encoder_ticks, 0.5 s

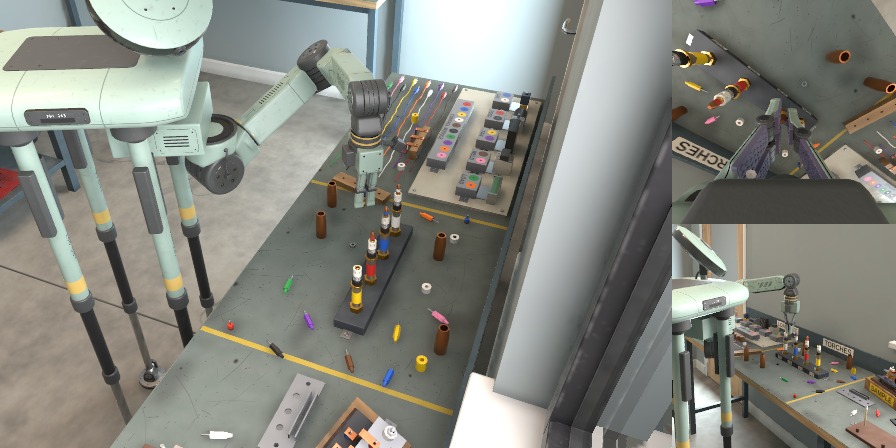R joints -37 117 65 110 55 102 -94, 571 -177 1043, 0 0 -100, -21 98 1, 6. Torso joints 603. Base. Camera 444 -1230 1854, 5 76 -64, 100 -6 0
1627,3380,2791,3295,2678,3205,973,6,603,0,0,2048

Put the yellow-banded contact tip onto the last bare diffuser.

1882,3411,2830,3137,2695,3247,453,4,603,0,0,2048
